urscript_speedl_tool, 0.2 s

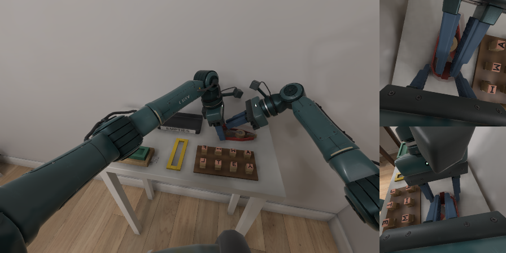R 143 385 468, -78 62 14, 18 0 98, 11. L 123 425 473, 35 93 -6, -19 0 -98, 57. Base. Head 12 41. Camera 441, 0 65 76, 100 0 0

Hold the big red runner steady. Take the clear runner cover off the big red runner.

speedl(in_tool([0.031, 0.000, -0.020, 0.00, 0.00, 0.00]), a=5) # right
rq_move(255) # right
speedl(in_tool([0.003, 0.000, -0.019, 0.00, 0.00, 0.00]), a=5) # left
rq_move(147) # left
set_base([0.000, 0.000, 0.00])
set_head([0.00, 0.00])
